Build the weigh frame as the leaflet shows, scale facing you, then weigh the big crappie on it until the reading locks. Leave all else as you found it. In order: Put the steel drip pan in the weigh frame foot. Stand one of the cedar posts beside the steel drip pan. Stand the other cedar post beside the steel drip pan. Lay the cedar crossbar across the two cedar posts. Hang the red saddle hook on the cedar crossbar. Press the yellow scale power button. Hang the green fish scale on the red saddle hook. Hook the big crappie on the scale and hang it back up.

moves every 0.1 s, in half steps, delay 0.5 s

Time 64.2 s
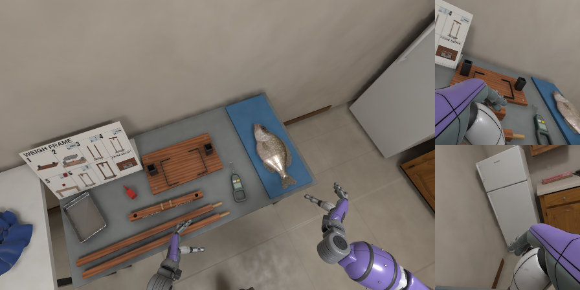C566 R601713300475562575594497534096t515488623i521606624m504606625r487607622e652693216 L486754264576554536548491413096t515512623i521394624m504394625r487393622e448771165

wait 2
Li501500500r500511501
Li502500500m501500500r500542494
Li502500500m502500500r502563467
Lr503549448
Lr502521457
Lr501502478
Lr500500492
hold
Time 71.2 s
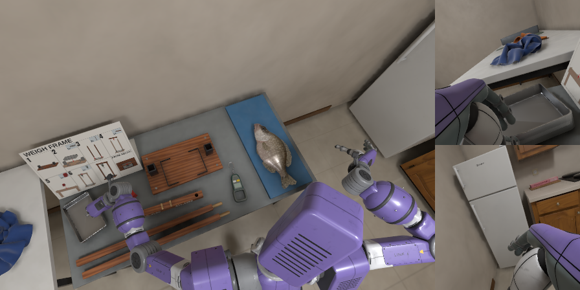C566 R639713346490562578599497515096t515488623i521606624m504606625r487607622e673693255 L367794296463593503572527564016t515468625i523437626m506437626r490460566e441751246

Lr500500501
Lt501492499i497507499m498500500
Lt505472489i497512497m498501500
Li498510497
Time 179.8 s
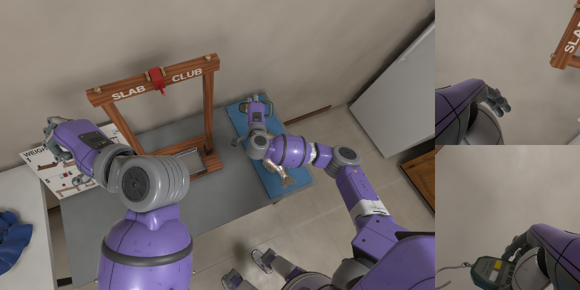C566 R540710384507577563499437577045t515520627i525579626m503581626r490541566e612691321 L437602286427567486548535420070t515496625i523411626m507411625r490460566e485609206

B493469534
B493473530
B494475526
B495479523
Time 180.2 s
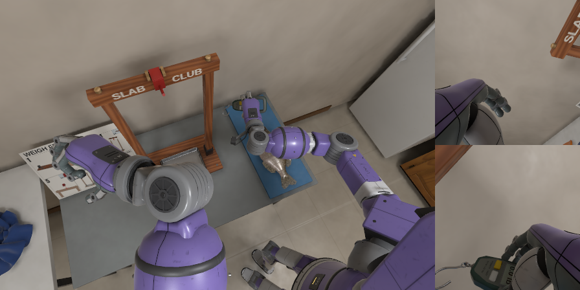C566 R533710387499577564490437577045t515520627i525579626m503581626r490541566e612691334 L444602278430567477558535426070t515496625i523411626m507411625r490460566e500609204

B496482519
B496486515
B497489511
B498494507
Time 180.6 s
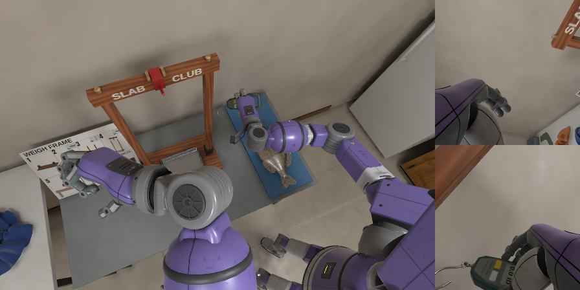C566 R528710389493577563483437575045t515520627i525579626m503581626r490541566e612691344 L449602272432567470564535432070t515496625i523411626m507411625r490460566e513609204

hold
hold
hold
hold
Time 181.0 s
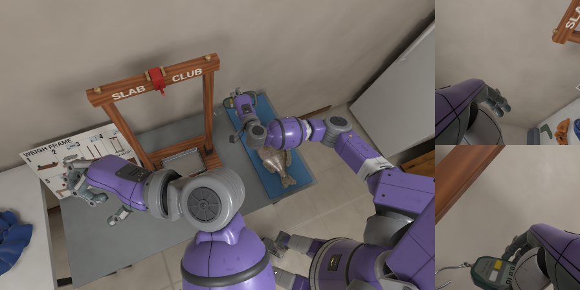C566 R525710391489577563478437574045t515520627i525579626m503581626r490541566e611691350 L453602269434567467568535436070t515496625i523411626m507411625r490460566e520609204

hold
R500502500 L501502502
R499516498499500498500e499528494 L493518504499500498500e481524507
R499538498498500497500e498564489 L487538505498500497500e456556512
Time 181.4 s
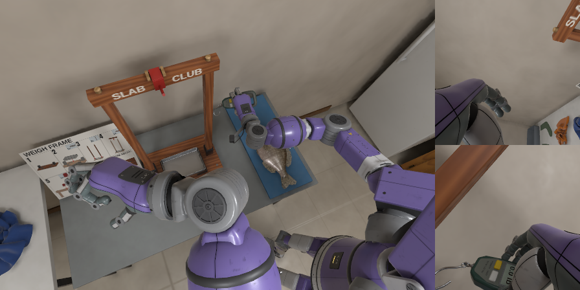C566 R524710390489577563477437574045t515520627i525579626m503581626r490541566e611691351 L454602268434567466569535437070t515496625i523411626m507411625r490460566e522609204

R500556500e496594489 L485560506e439582514
R498558501499500498500e495606487 L493562504499500498500e440592512
R501554502e495606484 L500556500e447590512
R502548499e495598484 L504546495e457582513
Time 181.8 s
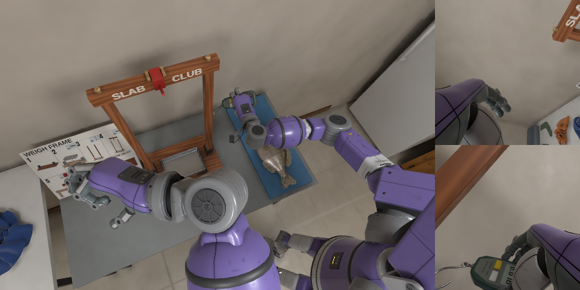C566 R524710391489577563478437574045t515520627i525579626m503581626r490541566e611691351 L454602268434567466569535437070t515496625i523411626m507411625r490460566e522609204

R502538499e493584488 L507536496e470570515
R500536500503500501500e491580489 L507534496e475564517
R500534500e490578487 L505532497e478562517
R500538500e490580483 L505534497499498503500e479564519
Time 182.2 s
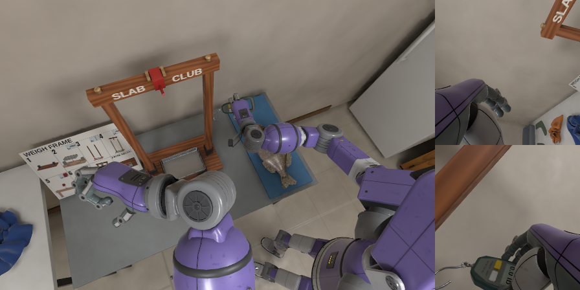C566 R524720390490578561476438575045t515520627i525579626m503581626r490541566e610708349 L451612270436568465570533436070t515496625i523411626m507411625r490460566e511624206

R500536500501500502500e487582477 L505536497e480566521
R500532500502500503500e484580472 L506532499501500502500e483562522
R499530498e481580467 L506530499501500502500e486560524
R500518500e474574467 L507518496e491552528
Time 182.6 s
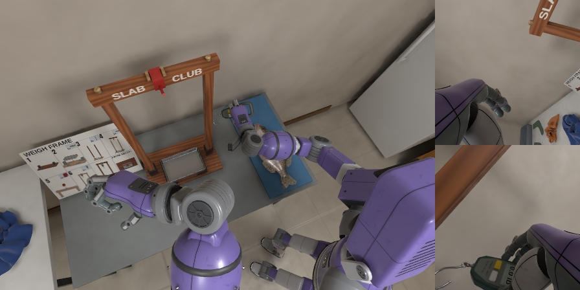C566 R524730390490578561476438575045t515520627i525579626m503581626r490541566e609726346 L452623269436569466570533436070t515496625i523411626m507411625r490460566e504640209

R500504500503500501500e476554466 L505506497e494534526
Re485526474 L503498498e497516515
hold
hold
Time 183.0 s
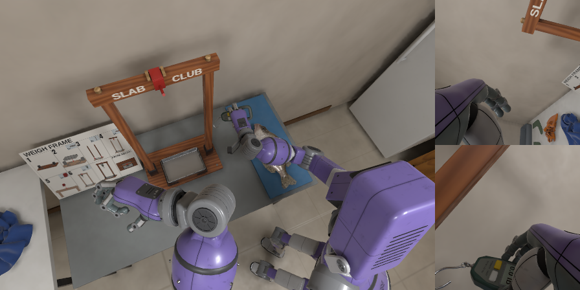C566 R524738390489578562477438575045t515520627i525579626m503581626r490541566e607743341 L453630269435568466569534437070t515496625i523411626m507411625r490460566e500653213

hold
R500502500503490489500
R500500500505478476500
R501500497504470467500
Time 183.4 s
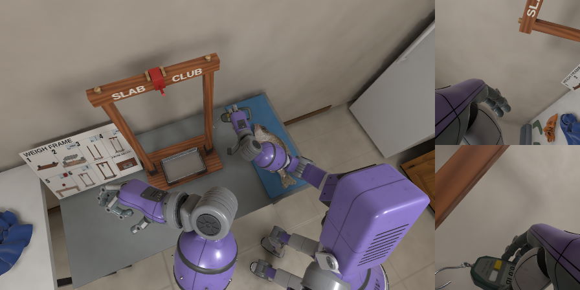C566 R524740390488577563477437574045t515520627i525579626m503581626r490541566e602754335 L454631268435567466569535437070t515496625i523411626m507411625r490460566e499660218

R500500496505466465500
R500500493504464463500
R502498492504464463500
R505496488505462465500
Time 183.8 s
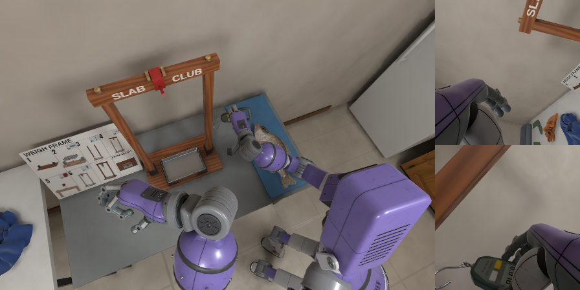C566 R524740390489577563474437573045t515520627i525579626m503581626r490541566e603754335 L454632268435567466569535437070t515496625i523411626m507411625r490460566e499660218

R505496485505462465500
R506494483502462464500e533456541
R505492481501462465500
R507488475500458468500
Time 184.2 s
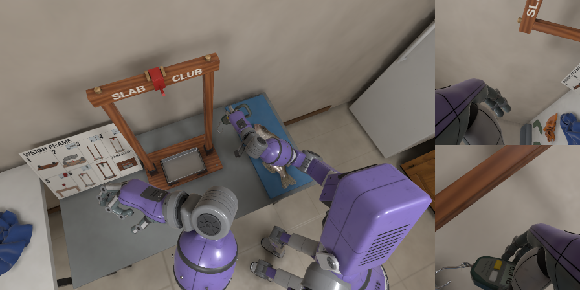C566 R524740390493577564443445561045t515520627i525579626m503581626r490541566e610749342 L454632268435567466569535437070t515496625i523411626m507411625r490460566e499660218

R507484473496458470500
R509476467495458471500
R507468461493456472500
R505458453490456475500
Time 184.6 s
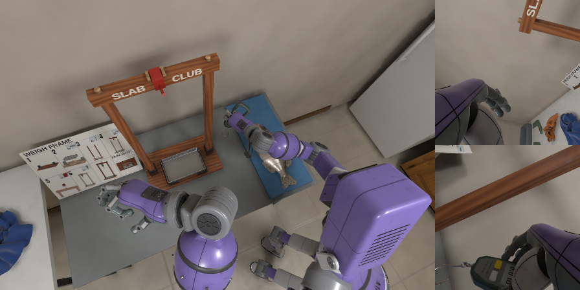C566 R525740387496576565418461541045t515520627i525579626m503581626r490541566e616742349 L454632268435567466569535437070t515496625i523411626m507411625r490460566e499660218

R501442446486454480500
R493424437483456487500
R486410432481460490500
R475402429482464497500
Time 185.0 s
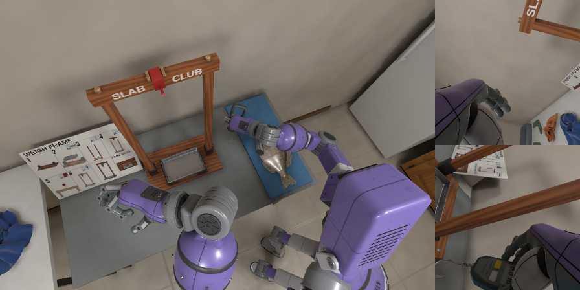C566 R527736381494578563403482514045t515520627i525579626m503581626r490541566e621732356 L454632268435567466569535437070t515496625i523411626m507411625r490460566e499660218

R464398433484472500500
R451396436490480503500
R443396438496486505500
R437400439503492505500
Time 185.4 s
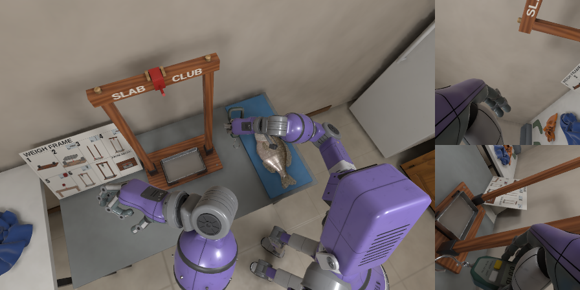C566 R527726370487584553401496483045t515520627i525579626m503581626r490541566e618723361 L454632268435567465569535437070t515496625i523411626m507411625r490460566e499660218

R435404443508496507500
R430406443516500507500
R427410445521504509500
R427410445528506512500
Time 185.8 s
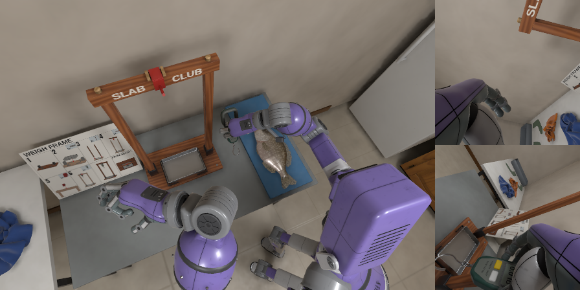C566 R520706356479589541407495464045t515520627i525579626m503581626r490541566e601715362 L454632268435567465569535437070t515496625i523411626m507411625r490460566e499660218

R426410448533506513500
R428410452539504515500
R427408454546504515500
R433414465547504514500
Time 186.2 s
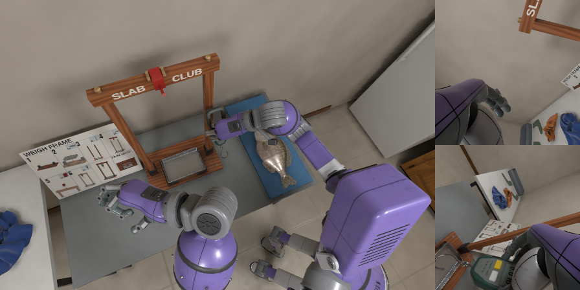C566 R506686344474585545409493460045t515520627i525579626m503581626r490541566e579702358 L454632268435567465569535437070t515496625i523411626m507411625r490460566e499660218

R438422476546502512500
R450446506533500509500
R461468529519498505500
R479488531
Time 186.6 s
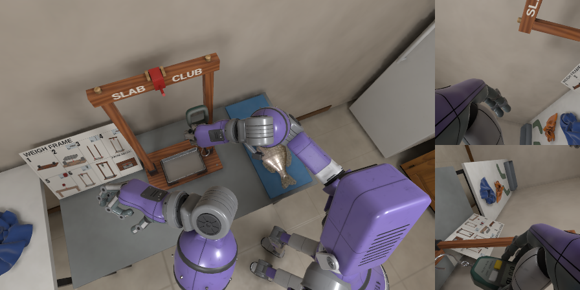C566 R491667334470571564408495462045t515520627i525579626m503581626r490541566e564685348 L454632268435567465569535437070t515496625i523411626m507411625r490460566e499660218

R493498516
R499500503
hold
R497500502
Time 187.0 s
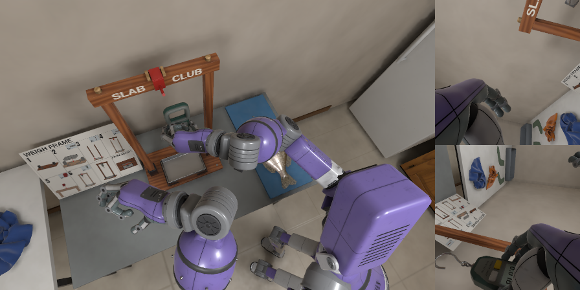C566 R478650330467547582407500463045t515520627i525579626m503581626r490541566e557673338 L454632268435567466569535437070t515496625i523411626m507411625r490460566e499660218

R478498517
R462498534498502501500
R460498546
R470500548
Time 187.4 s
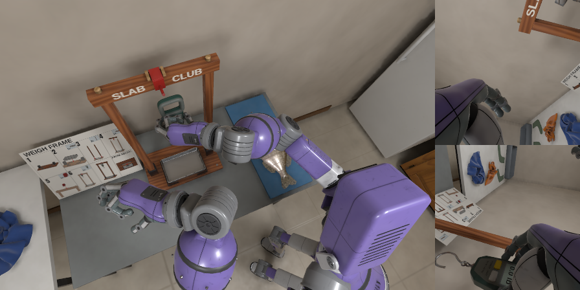C566 R475649334466544583407500463045t515520627i525579626m503581626r490541566e558673338 L454632268435567466569535437070t515496625i523411626m507411625r490460566e499660218

R481506543
R489516529
R495526515
R498530504
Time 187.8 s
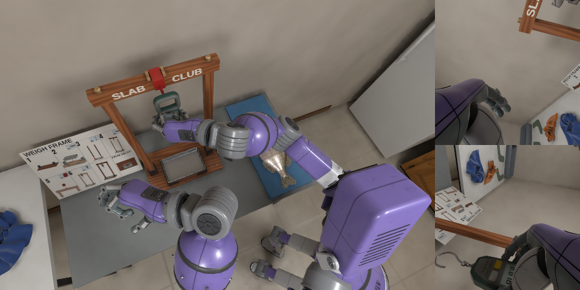C566 R471648338467545583407500463045t515520627i525579626m503581626r490541566e557672337 L454632268435567466569535437070t515496625i523411626m507411625r490460566e499660218

R500520500
R502506499
hold
hold
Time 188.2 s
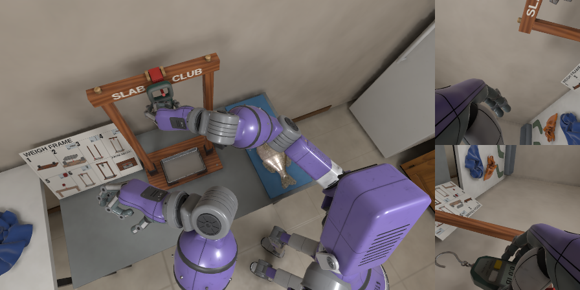C566 R467649345467545583407499463045t515520627i525579626m503581626r490541566e557673337 L454632268435567466569535437070t515496625i523411626m507411625r490460566e499660218

R500504500t502528494i499487498m500487497
R499504498t500510499i500496500m500496500
R501502497t501500500i500501500m500501500
R500502496t501499500i500502500m500501500
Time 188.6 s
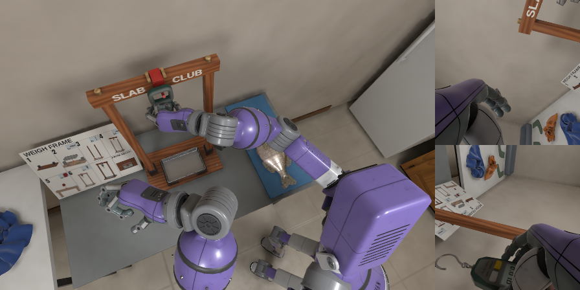C566 R467653346467544583407499463045t514520627i525579626m503581626r490541566e557676339 L454632268435567466569535437070t515496625i523411626m507411625r490460566e499660218

R501502495t501499500i500502500m500502500
R502500492t501498500i500502500m500502500
R505498488t501495499i500504500m501505500
R506498483t501489498i499508499m502510499
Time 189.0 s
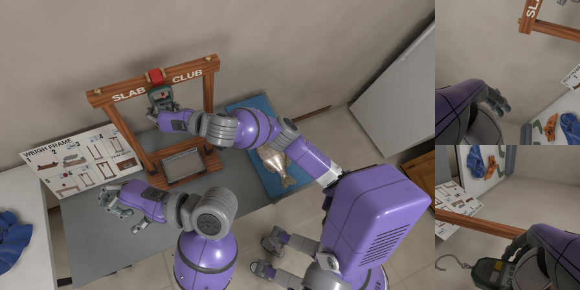C566 R467654346467544583407499463045t513519627i525579626m503581626r490541566e557676339 L454632268435567466569535437070t515496625i523411626m507411625r490460566e499660218

R509500479t501487498i499512499m502514499
R509500479i499509499m502510499
R506500487t500496499i500503500m502504500
Ri500498500m501498500
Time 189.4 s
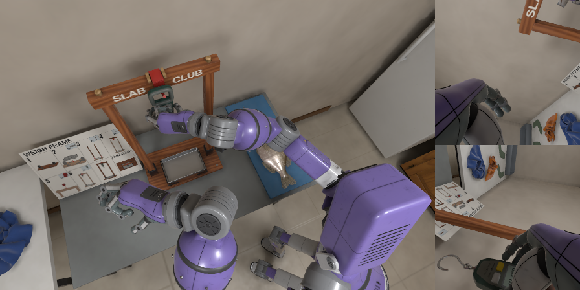C566 R467654345467545583407499463051t514517627i525582626m502584626r490541566e557676339 L454632268435567466569535437070t515496625i523411626m507411625r490460566e499660218

R500500500t500501500i500496500m501496500
Rm500496500
Ri500498500m500496500
Rm500496500
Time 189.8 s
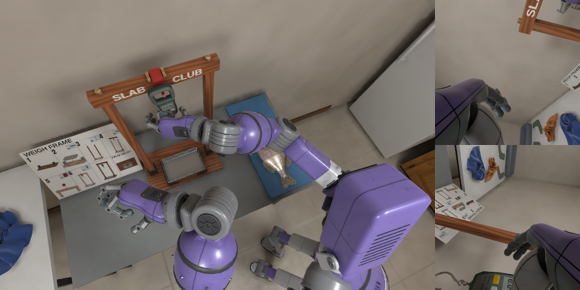C566 R468654342467545583407499463074t515505625i524592626m504596625r490541566e557676338 L454632268435567466569535437070t515496625i523411626m507411625r490460566e499660218

Rm500496500
hold
hold
hold
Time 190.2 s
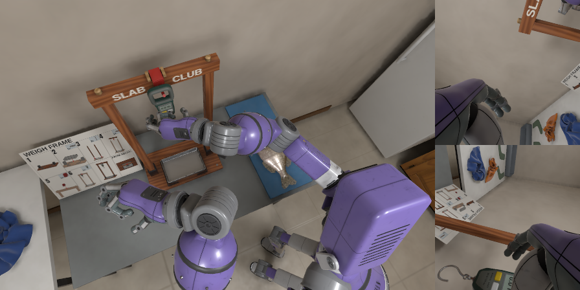C566 R469654341467545583407499463073t515504624i524590625m506594625r490541566e557676338 L454632268435567466569535437070t515496625i523411626m507411625r490460566e499660218

hold
hold
hold
hold
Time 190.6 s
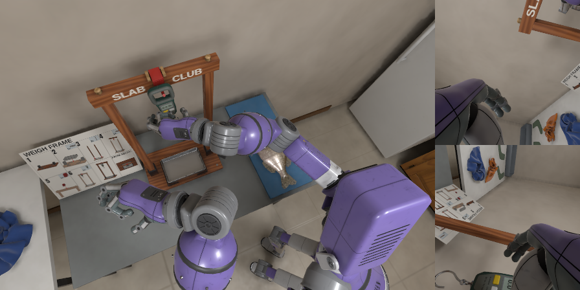C566 R469654341467545583407499463071t515504625i524590626m506590625r490541566e557676338 L454632268435567466569535437070t515496625i523411626m507411625r490460566e499660218

R497498511502502496500
R495496524508502493500
R494496529509502492500
R494498529507502492500
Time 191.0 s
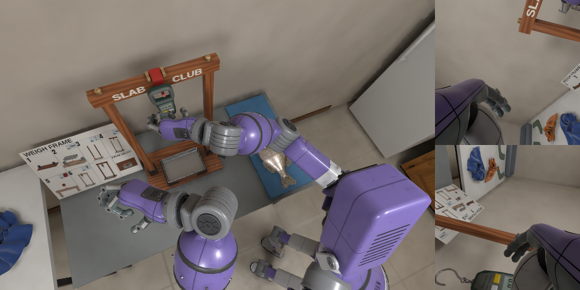C566 R469654341467545583407499463070t515504625i524590626m506589625r490541566e557676338 L454632268435567466569535437070t515496625i523411626m507411625r490460566e499660218

R495498528507502492500
R494496526508502493500
R497498518
hold
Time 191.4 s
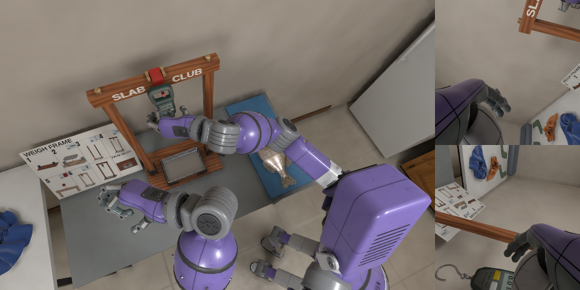C566 R468653343468543584407502464070t515504625i524590626m506589625r490541566e557675338 L454632268435567466569535437070t515496625i523411626m507411625r490460566e499660218

hold
hold
Rt502514500i497485500m498487500
Rt504529500i499489501m497491502
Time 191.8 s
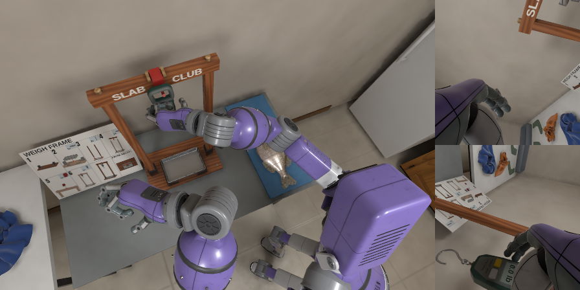C566 R468653349472541587406509466070t515504625i524590626m506589625r490541566e557673337 L454632268435567466569535437070t515496625i523411626m507411625r490460566e499660218

Rt504533498i500483499m498483497
Rt501512499i499493499m500491499
Rt500506498i500491501m500490501
Rt502524497i500483497m500489500
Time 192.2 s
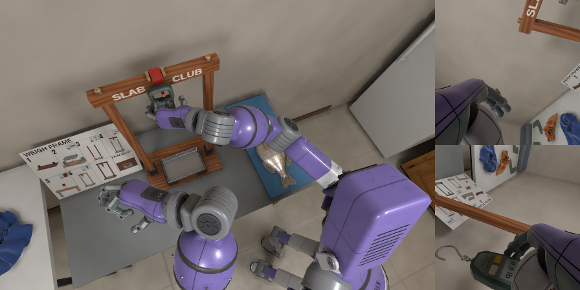C566 R467653350472540587406510466070t515504625i524590626m506589625r490541566e557673337 L454632268435567466569535437070t515496625i523411626m507411625r490460566e499660218

Rm500491500
Rm500492500
hold
hold
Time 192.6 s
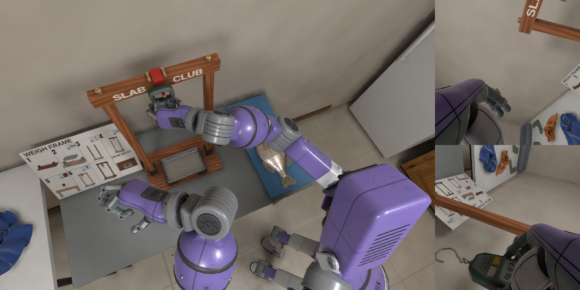C566 R467653350472540587406510466047t518518626i522580626m503581626r490541566e557673337 L454632268435567466569535437070t515496625i523411626m507411625r490460566e499660218

R502484499m500491499
R504468491m500490500
R515466466
R526480441
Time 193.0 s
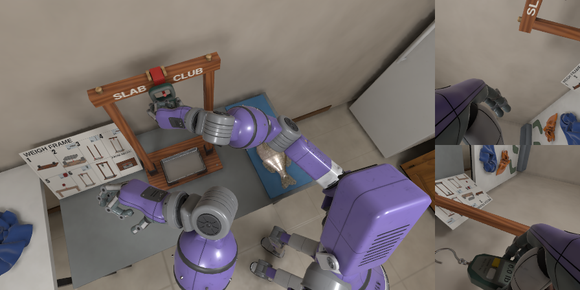C566 R467653350472540587406510466046t517517627i523577626m503579628r490541566e557673337 L454632268435567466569535437070t515496625i523411626m507411625r490460566e499660218

R536504431494502501500e500498500
R545528437486506504500e504512511
R559558461471508505500 L500500500
R567582489459510505500
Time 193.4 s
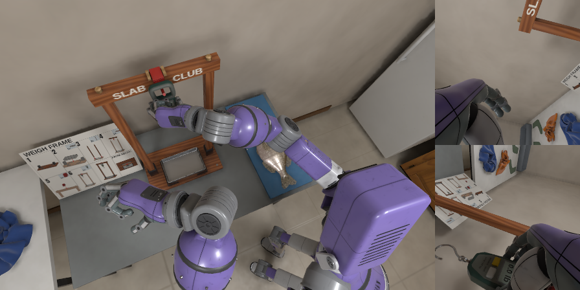C566 R468650349473540587406510466046t519517627i523578626m503579629r490541566e556671336 L454632268435567466569535437070t515496625i523411626m507411625r490460566e499660218

R575594510453510502500
R579598521453508499500
R577590534456506496500e556572557
R578592543458506492500e576560563
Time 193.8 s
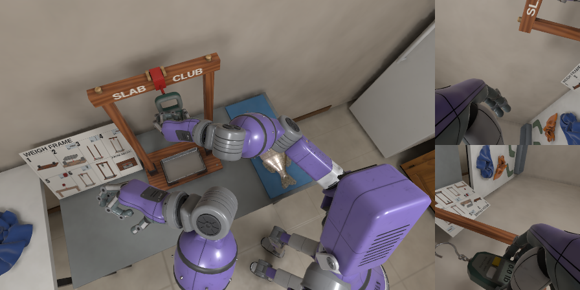C566 R474650336473544586406507467046t520517627i523578626m503579630r490541566e557671336 L454632268435567466569535437070t515496625i523411626m507411625r490460566e499660218

R576588548459506489500e589550562
R575588554460506486500e600544558
R575588558460506486500e604548548
R572586560462506487500
